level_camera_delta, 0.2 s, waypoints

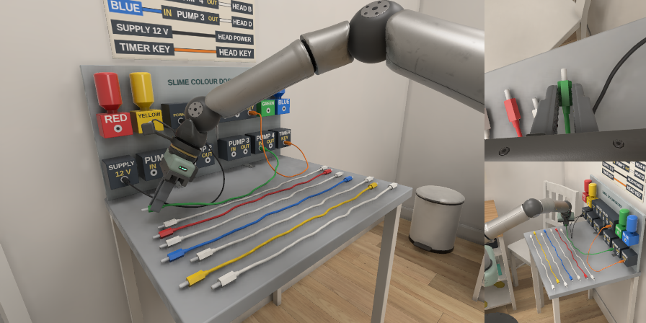R -200 243 517, -50 84 -21, -39 0 92, 13. Camera 287, -1 28 96, 100 4 0

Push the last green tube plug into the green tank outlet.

R533469492499512499487
